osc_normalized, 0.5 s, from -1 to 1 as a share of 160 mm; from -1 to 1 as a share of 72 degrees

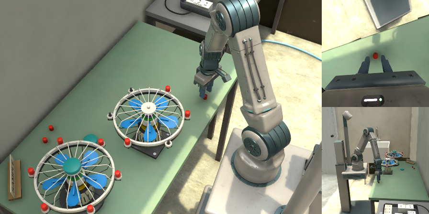R 320 -277 38, 0 0 -100, 36 93 0, 33. Base. Camera 97 746 1199, 24 -59 -77, -93 -37 0

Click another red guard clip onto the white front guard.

[-0.002, 0.000, -0.051, 0.000, 0.000, 0.000, 0.39, 0.000, 0.000, 0.000]
